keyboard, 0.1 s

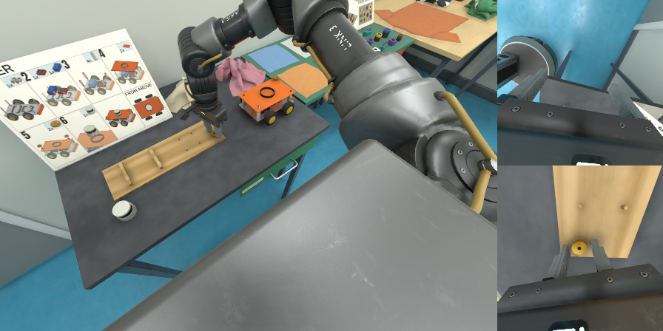R -125 519 474, 0 100 0, -79 0 61, 38. L -558 363 21, 0 100 0, -65 0 76, 110. Base. Head -36 58. Camera 1325, 0 84 54, 100 0 0

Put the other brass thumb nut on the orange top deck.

R> x38
